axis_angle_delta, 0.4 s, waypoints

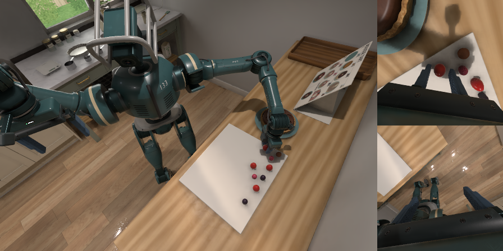R 311 -277 469, 0 0 -100, 0 -100 0, 110. L 426 432 36, 0 0 -100, 94 -34 0, 43. Base. Camera 698 -22 833, -58 16 -80, 40 91 -11

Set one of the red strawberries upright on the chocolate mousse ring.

right position: 0.0 0.0 0.0
left position: 0.0 0.0 -0.4; rotation: -0.65 -0.76 0.01 0.3; gripper: 2.6
base: 0.0 0.0 0.0
